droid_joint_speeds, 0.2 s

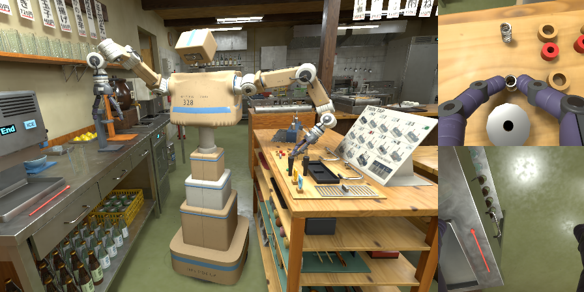R joints 128 7 -142 50 -84 57 28, 488 -283 1139, 0 0 -100, 0 100 0, 126, tips 0 -74 146, 0 74 147. L joints 147 72 114 82 40 59 130, 113 535 886, 11 -66 -75, -99 -16 0, 9, tips 0 13 146, 0 -13 147. Torso joints 530. Base. Camera 1293 495 1296, -91 -29 -30, -29 96 -4

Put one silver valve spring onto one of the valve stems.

[0.00, 0.00, 0.00, 0.00, 0.00, 0.00, 0.00, 0.00, 0.000, 0.000, 0.000, 0.000, 0.000, 0.000, 0.26, -0.27, -0.41, 0.22, 0.27, 0.02, 0.12, 1.00, 0.000, 0.000, 0.000, 0.000, 0.000, 0.000, 0.000, 0.000, 0.000, 0.00]
